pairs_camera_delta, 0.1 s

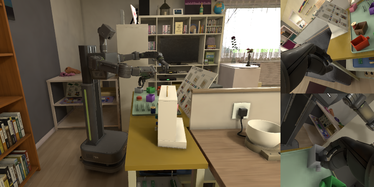R 10 -72 1515, -11 89 44, -56 -43 71, 18, tips 13 25 105, 20 55 105, 5 55 106, -8 34 55, -18 33 50. L 252 -225 1685, 10 98 16, -58 -8 81, 6, tips 12 -31 104, 20 -48 105, 5 -49 105, -8 -34 55, -18 -33 50. Base. Camera 1200, -2 -96 -27

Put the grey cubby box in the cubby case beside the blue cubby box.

R: position x=+1 y=+9 z=+3 grip=+1 thumb thumb_x=+0 thumb_y=+0 thumb_z=+0 index index_x=+0 index_y=+0 index_z=+0 middle middle_x=+0 middle_y=+0 middle_z=+0 ring ring_x=+0 ring_y=+0 ring_z=+0 little little_x=+0 little_y=+0 little_z=+0 | L: position x=+0 y=+0 z=+0 grip=-1 thumb thumb_x=+0 thumb_y=+0 thumb_z=+0 index index_x=+0 index_y=+0 index_z=+0 middle middle_x=+0 middle_y=+0 middle_z=+0 ring ring_x=+0 ring_y=+0 ring_z=+0 little little_x=+0 little_y=+0 little_z=+0 | base forward=+0 left=+0 turn_left=+0.0
